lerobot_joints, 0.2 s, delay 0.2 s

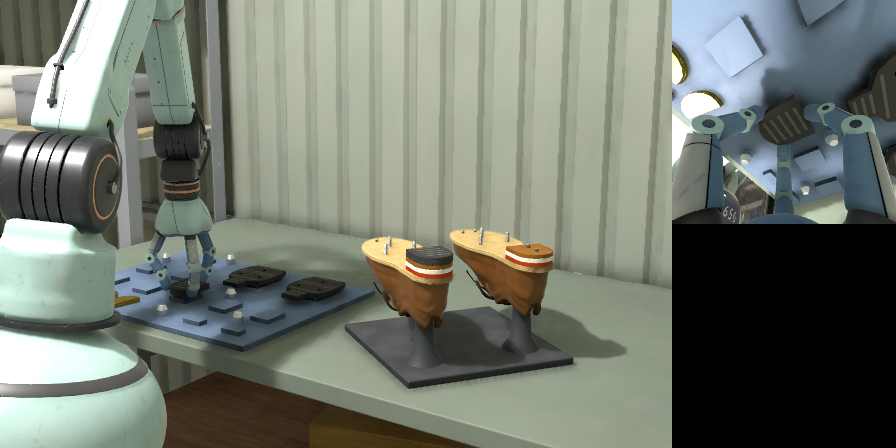R joints -27 26 119 -9 26 95, 356 195 819, 1 1 -100, 50 -86 0, 51, tips 0 -34 146, 30 16 146, -29 17 146. Torso joints 232. Base. Camera -780 -982 1295, 78 59 -23, 60 -80 -1
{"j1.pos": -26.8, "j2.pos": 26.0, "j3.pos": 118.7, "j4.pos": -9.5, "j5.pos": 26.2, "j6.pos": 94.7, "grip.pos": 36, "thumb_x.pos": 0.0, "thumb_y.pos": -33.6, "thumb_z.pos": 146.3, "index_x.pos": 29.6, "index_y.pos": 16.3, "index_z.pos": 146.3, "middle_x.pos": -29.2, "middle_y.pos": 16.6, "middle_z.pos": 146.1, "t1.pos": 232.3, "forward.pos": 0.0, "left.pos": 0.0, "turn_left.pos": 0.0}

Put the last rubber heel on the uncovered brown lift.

{"j1.pos": -25.4, "j2.pos": 18.7, "j3.pos": 118.7, "j4.pos": -7.4, "j5.pos": 33.6, "j6.pos": 89.1, "grip.pos": 26, "thumb_x.pos": 0.0, "thumb_y.pos": -24.7, "thumb_z.pos": 143.8, "index_x.pos": 17.5, "index_y.pos": 9.4, "index_z.pos": 142.7, "middle_x.pos": -17.4, "middle_y.pos": 9.9, "middle_z.pos": 142.6, "t1.pos": 232.4, "forward.pos": 0.0, "left.pos": 0.0, "turn_left.pos": 0.0}
